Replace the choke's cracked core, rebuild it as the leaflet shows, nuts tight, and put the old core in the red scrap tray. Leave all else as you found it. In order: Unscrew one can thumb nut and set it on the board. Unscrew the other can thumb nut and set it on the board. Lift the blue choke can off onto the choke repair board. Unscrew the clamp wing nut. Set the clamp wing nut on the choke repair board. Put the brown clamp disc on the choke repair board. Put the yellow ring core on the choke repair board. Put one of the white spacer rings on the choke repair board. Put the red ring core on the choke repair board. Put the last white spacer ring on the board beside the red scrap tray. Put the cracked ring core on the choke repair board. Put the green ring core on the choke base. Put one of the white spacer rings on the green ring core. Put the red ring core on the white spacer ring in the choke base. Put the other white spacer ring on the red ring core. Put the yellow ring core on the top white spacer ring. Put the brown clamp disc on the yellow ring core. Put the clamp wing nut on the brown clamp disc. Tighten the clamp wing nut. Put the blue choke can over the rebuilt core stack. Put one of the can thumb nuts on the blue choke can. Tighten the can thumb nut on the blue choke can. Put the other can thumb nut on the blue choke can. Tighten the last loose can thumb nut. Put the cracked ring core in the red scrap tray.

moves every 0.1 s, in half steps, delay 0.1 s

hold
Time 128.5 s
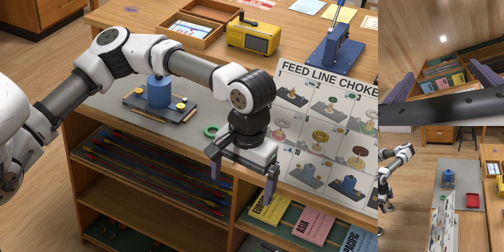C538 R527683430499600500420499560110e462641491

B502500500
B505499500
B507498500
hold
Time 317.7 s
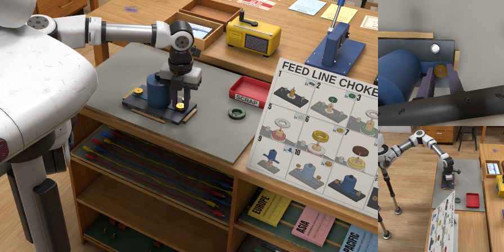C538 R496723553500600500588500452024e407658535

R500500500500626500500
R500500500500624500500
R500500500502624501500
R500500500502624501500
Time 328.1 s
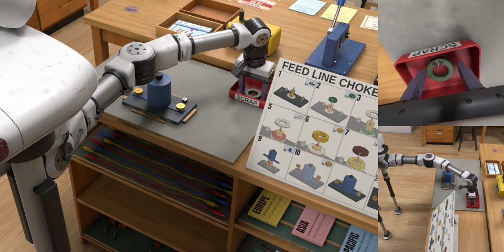C538 R553728577507599512414500551064e469670528

R491414495
R479406487
R463406476
R448412465
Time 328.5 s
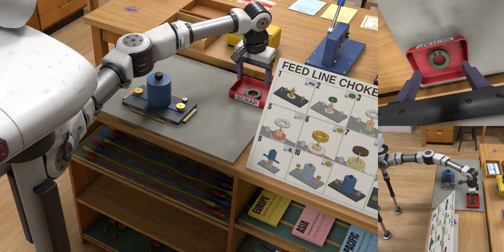C538 R550711575507599512414500551085e463661529

R439424460
R435434459498498499500
R445448466
R460462473
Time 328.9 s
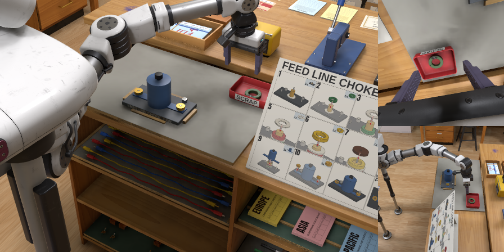C538 R538696567507599513414500550085e447653533

R479482484
hold
hold
hold
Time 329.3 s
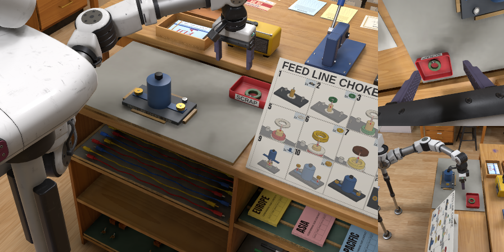C538 R534692565507599512414500550085e444651534

hold
hold
hold
hold
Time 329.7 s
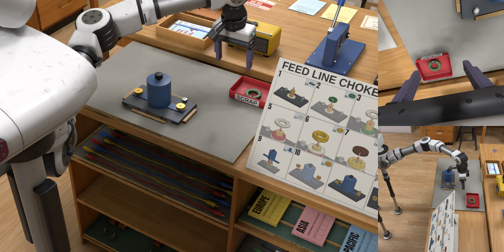C538 R534692565507599512414500550085e444651534

hold
hold
hold
hold
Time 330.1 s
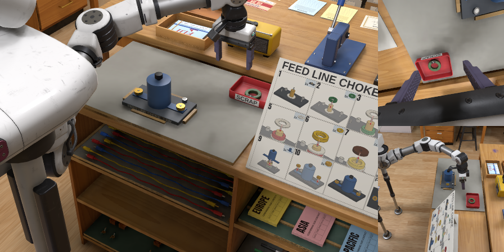C538 R534692565507599512414500550085e444651534

done
